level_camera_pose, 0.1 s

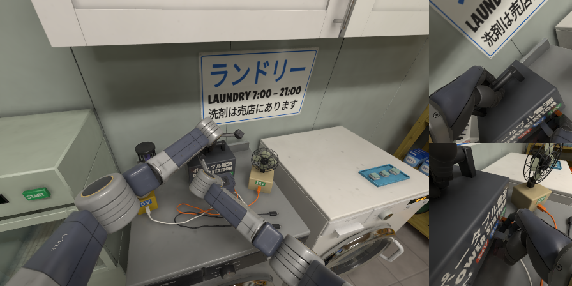R 21 592 550, -22 84 50, 92 2 38, 6, tips 17 32 107, 18 61 109, 6 45 63, -10 43 55, -22 42 51. L -18 468 618, -4 98 18, 7 18 -98, 0, tips 19 -54 119, 15 -63 127, 4 -47 123, -12 -49 122, -29 -58 109. Base. Camera 1462, 0 57 82, 100 0 0
R505648387478584550592502538006t500500500i500500500m500500500r500500500l500500500 L495617404496598518507518402000t500500500i500500500m500500500r500500500l500500500 B500500500

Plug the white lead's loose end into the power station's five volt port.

R505648387478584549592502538012t500495500i499504500m500500501 L495614404496598519508519402000t499504500i499496499m500496500r500496500l500497500
